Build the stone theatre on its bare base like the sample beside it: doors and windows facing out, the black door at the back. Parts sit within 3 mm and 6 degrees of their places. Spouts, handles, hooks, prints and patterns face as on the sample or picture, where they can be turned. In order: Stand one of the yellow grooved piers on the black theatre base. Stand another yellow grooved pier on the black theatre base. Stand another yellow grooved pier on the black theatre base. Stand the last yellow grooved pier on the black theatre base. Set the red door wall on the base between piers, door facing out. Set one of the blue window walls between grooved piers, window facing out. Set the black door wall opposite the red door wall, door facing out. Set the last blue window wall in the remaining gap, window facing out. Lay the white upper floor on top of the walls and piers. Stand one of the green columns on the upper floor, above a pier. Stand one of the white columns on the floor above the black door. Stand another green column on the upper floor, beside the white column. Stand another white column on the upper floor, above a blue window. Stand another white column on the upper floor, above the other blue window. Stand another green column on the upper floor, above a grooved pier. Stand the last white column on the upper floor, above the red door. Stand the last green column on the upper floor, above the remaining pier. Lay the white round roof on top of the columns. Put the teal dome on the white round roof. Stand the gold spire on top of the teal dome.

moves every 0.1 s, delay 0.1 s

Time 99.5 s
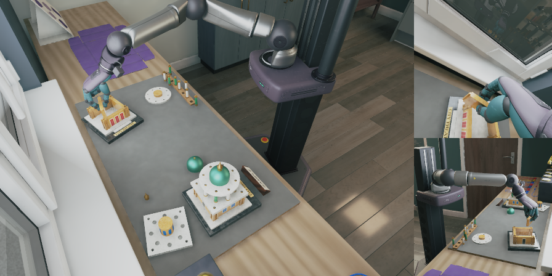C547 R404664447499600498410499456007t515536624i523558626m506558625r490542556l478542551e490611527

R483497512500477501500
R482498512500477501500
R484502511500478501500
R487509509500481501500t502513496i499492497r500501499l500500499e494524487
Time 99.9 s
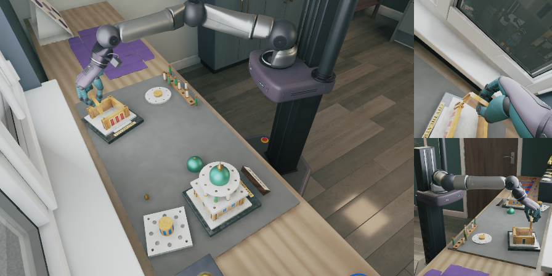C547 R398664451499600498424498434007t515536624i523558626m506558625r490542556l478542551e488618525

R491513507500486501500e494522488
R495514504
R499510501
hold
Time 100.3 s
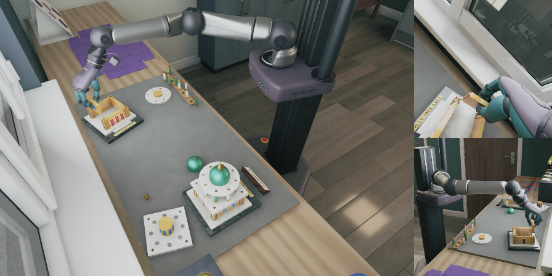C547 R396668452499600498433498426007t515535624i524557625m506558625r490543555l478542551e487623523

hold
hold
R501499501
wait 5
R501500500
R501502500
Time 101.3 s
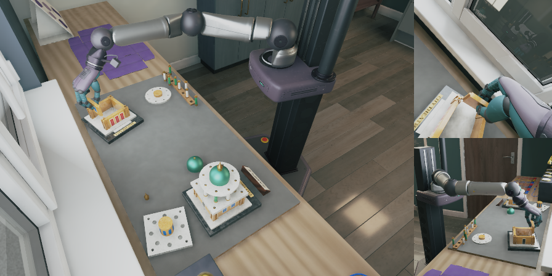C547 R396669452499600498433498426007t515535624i524557625m506558625r490543555l478542551e487624523

R501505500500500501500
R501506500
R501506501
R501506500
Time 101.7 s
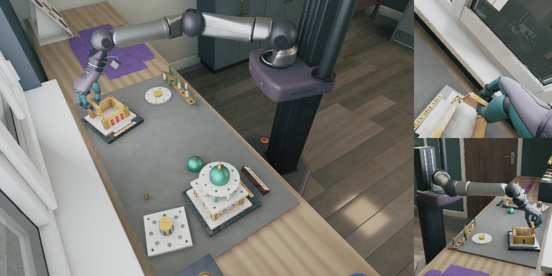C547 R395671452498600498433497426007t515535624i524557625m506558625r490543555l478542551e487625523

R501506500
R501506500
R501506500
R501506500
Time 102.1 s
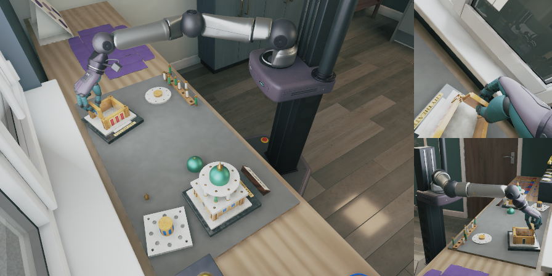C547 R395673452498600498433497426007t515535624i524557625m506558625r490543555l478542551e487626523

R501506500
R501506500
R501506500
R501506500
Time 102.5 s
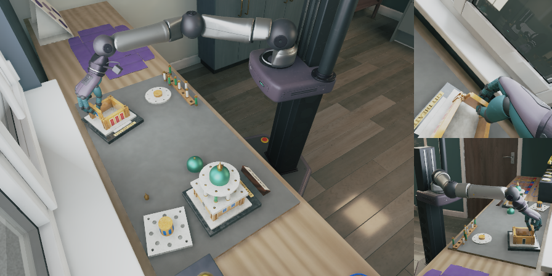C547 R395675452498600498433497426007t515535624i524557625m506558625r490543555l478542551e487627523

R501506501
R501506501
R501506501
R501506500
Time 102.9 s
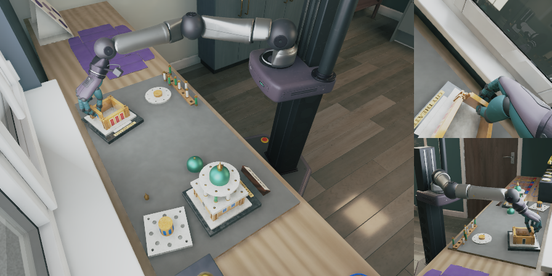C547 R395678452498600498433497426007t515535624i524557625m506558625r490543555l478542551e487628524

R501507500
R501507500
R501506500
R501506500
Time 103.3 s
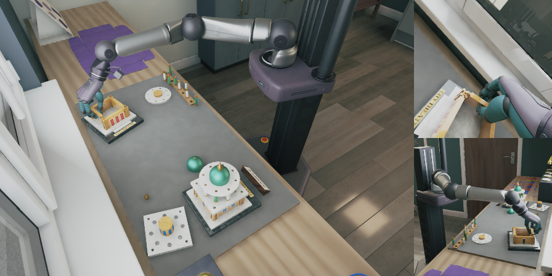C547 R395681452498600498433497426007t515535624i524557625m506558625r490543555l478542551e487629523

R501506500
R501505500
R501503501
hold
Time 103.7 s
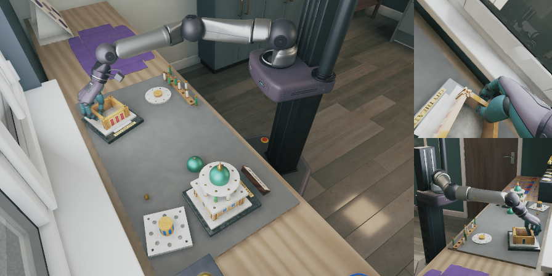C547 R395683452498600498433497426007t515535624i524557625m506558625r490543555l478542551e487630523

hold
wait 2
R502500500
hold
hold
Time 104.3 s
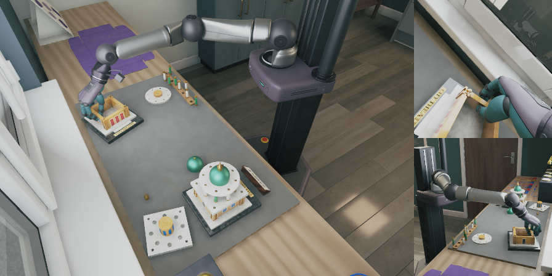C547 R395683452498600498433497426007t515535624i524557625m506558625r490543555l478542551e487630524

hold
R501500500t501509497i499496498m499496498
Rt500502500i500499500m500499500
Rt500498500i500501500m500502500
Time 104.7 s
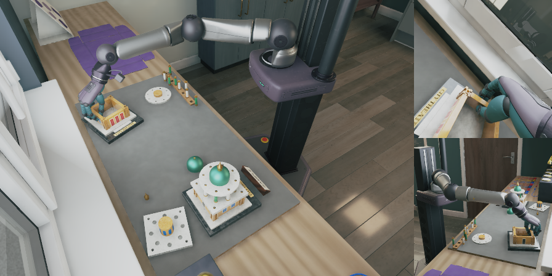C547 R395683452498600498433497426008t515535624i524558625m506558625r490543555l478542551e487630523

R501498500500499500500t500496500i500503500m500504500
R501487500500500500500t500494500i500507500m500507500r500500501l500500501e499497498
R503475498t500482500i500519500m500518500r500498504l501499503e500491500
R510468488t500481500i500520500m500519500r500497505l501497504e500485500
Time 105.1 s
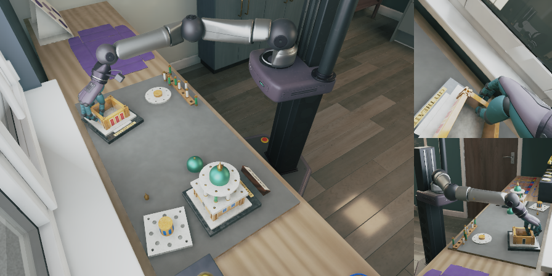C547 R395681452498600498433497426020t515529625i524564625m506564625r490543556l478541551e487629524

R519470475500499500500r500498506l500499504e499482497
R528479461501498500500l500499503e500485495
R534488452501497500500e498488490
R537494447r500500502l501500502e497490486
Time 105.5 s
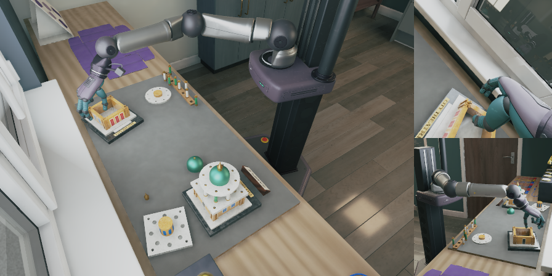C547 R402673443498600498434497425054t515513624i524581625m506581625r490540563l478539556e487624523

R539498446500497500500r500500502e497490484
R539500445500497500500r500500502l501500502e496492479
R539500445500497500500r500500502l500500502e497494478
R539501446500497499500
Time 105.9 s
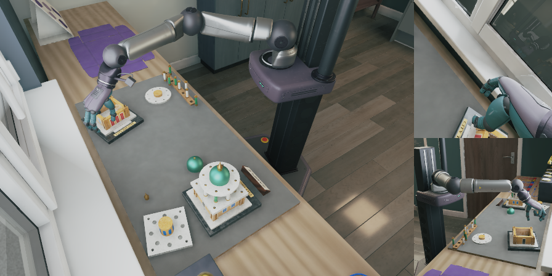C547 R414672425498600499437498423054t515512624i524582625m506581625r490540565l479539558e486621517

R539501445500497499500l500500501
R539501445500497500500e498494469
R539501445500497500500e499495467
R539501446500497500500e499497463
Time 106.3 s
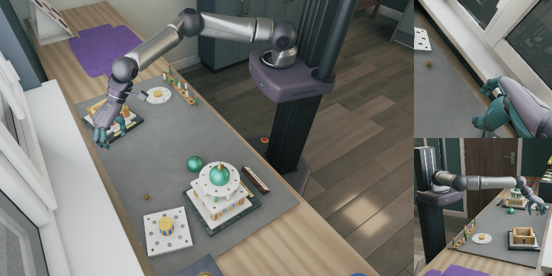C547 R427673406499600499439498421054t515512624i524582625m506581625r490540566l478539559e486618507

R539500446500497500500e501496462
R539501446500497500500e502498459
R539500446500497500500e504497457
R538500446500497500500e506499455
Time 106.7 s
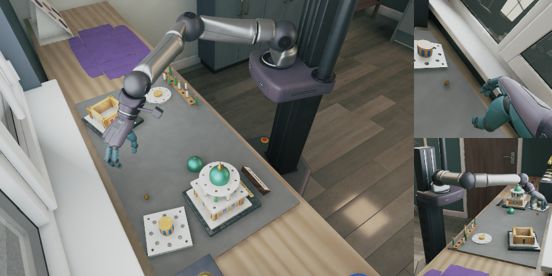C547 R440673388499600499442499418054t515512624i524582625m506581625r490540566l478539559e486617494

R538500446500497500500e508500454
R539501446500497500500e510503452
R539501446500497500500
R539501446500497499500
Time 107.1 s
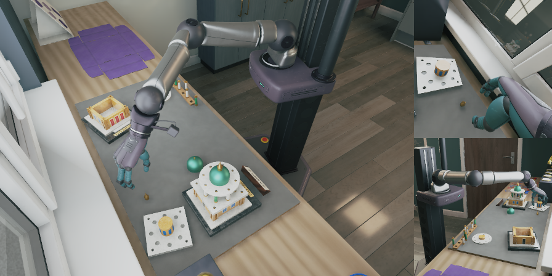C547 R453674369499600500445499416054t515512624i524582625m506581625r490540566l478539559e490617478

R539501447500497500500
R538504448500497500500e522507451
R536508451e523513452
R528513461500498500500e521514460
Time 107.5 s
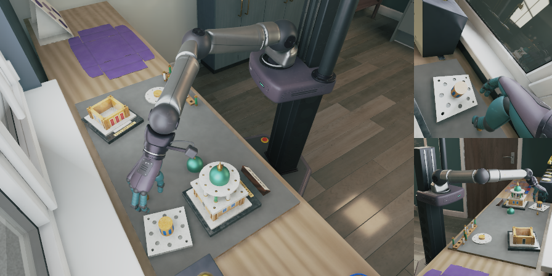C547 R466675351500600500448500415054t515512624i524582625m506581625r490540566l478539559e496619461

R520516473e516513471
R511512486
R505506495
hold
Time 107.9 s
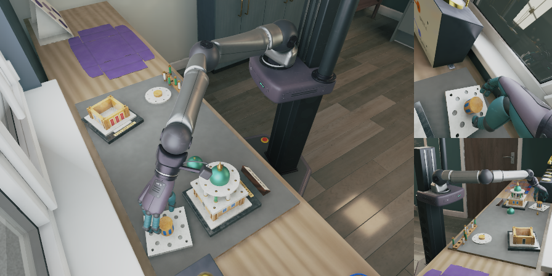C547 R472680342500600500449500414054t515512624i524582625m506581625r490540566l478539559e501622454

hold
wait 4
R501498502
hold
hold
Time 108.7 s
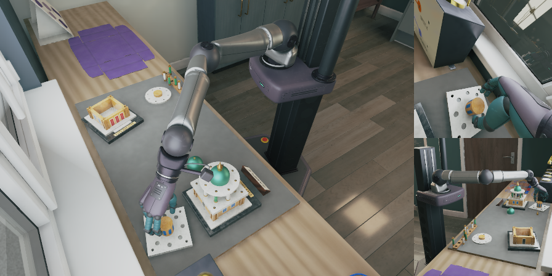C547 R472680342500600500449500414054t515512624i524582625m506581625r490540566l478539559e500622454

hold
R500508502t500505500i500495500m500495500
R500516502
R501521502t500505500i500495500m500495500
R501517502t500504500i500495500m500495500
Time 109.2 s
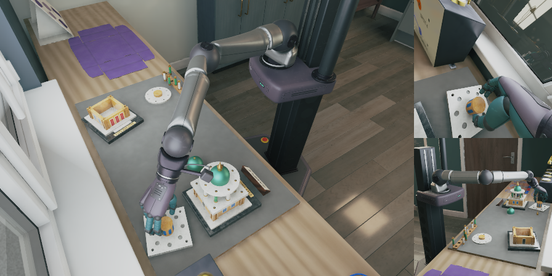C547 R472684342500600500449500414045t515517624i524577625m506576625r490540566l478539559e500623454

R501511502t500504500i500495500m500495500
Rt500504500i500495500m500495500
Rt500504500i500495500m500499500
R501499501t500504500i499500500m500501500
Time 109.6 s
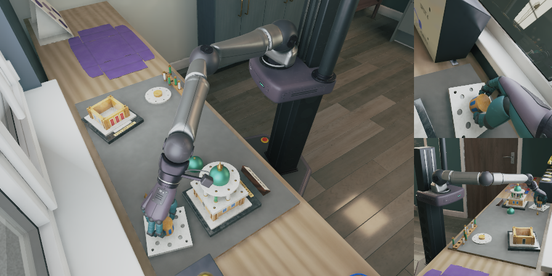C547 R472687342500600500449500414036t515521625i524572626m506572625r490540566l478539559e500625454

Rt500504499i500498499m500498499
Rt501512497i499493498m500493498r500501498l500500498
Rt502520495i499488498m500489497r500500497l501500497
Rt502522494i499488497r500500497
Rt502522494m500490497r500500497l501501497
Rr500500497
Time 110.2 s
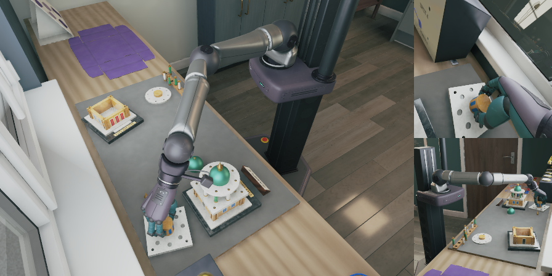C547 R472687342500600500449500414033t515523624i524570625m506570625r490540562l479539556e500625454

Rr500500497l500500498
Rt502522494m499490497r500500497l500500498
R501493501
R501484501r500501497l500501498
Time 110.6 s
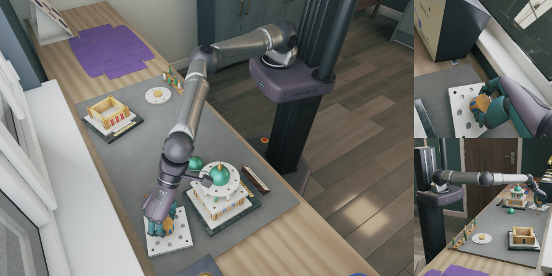C547 R472687342500600500449500414032t515523624i524570625m506570625r490540559l479540553e500625454

R497474508500501500500e497489507
R490466520499504500500e490482518
R481465536500508500500r499501499l500501499e484480531
R474470547500511500500e481479540
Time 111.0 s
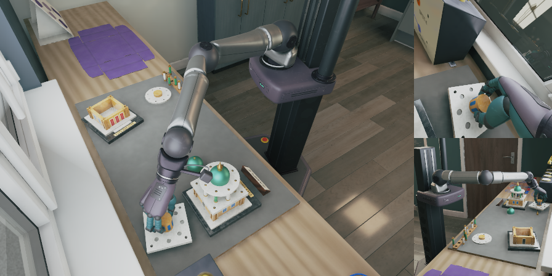C547 R470680345500600500447500415033t515523624i524570625m506570625r490541557l478541552e497619460

R470477555500513500500e481480546
R468483558500513500500r500502499e483482548
R468486559500513500500e486483548
R468488560500514500500e488485545
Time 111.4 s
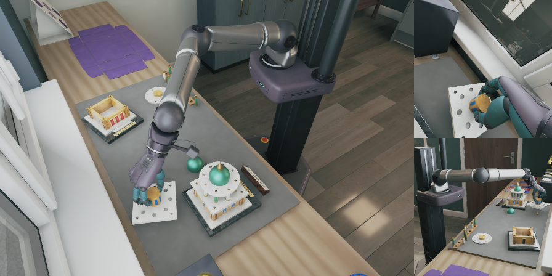C547 R460673363500600500435500424033t515523624i524570625m506570625r490543556l478542551e491613476

R468488560500514500500e491485544
R468488559500514500500e493488542
R467488559500514500500
R468488559500514500500
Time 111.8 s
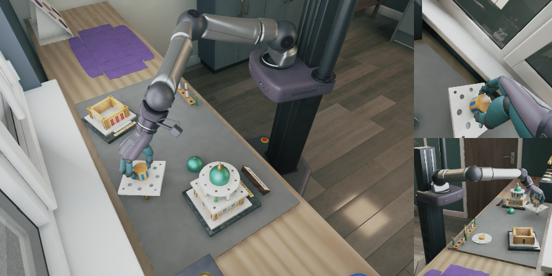C547 R449670383500600500424500435033t515523624i524570625m506570625r490543556l478542551e488608491

R467487560501514500500e500488539
R468488560501513500500e501491538
R468488559500513500500e502493537
R468488559500514500500e503493535
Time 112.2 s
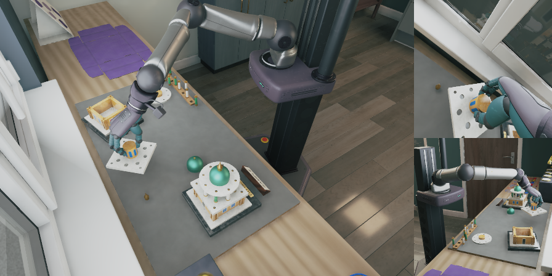C547 R437667402500600500414500448033t515523624i524570625m506570625r490543556l478542551e488604505

R468488559500514500500e504493533
R467487560500514500500e505493531
R467488560500514500500e506494529
R467488560500514500500e506495527
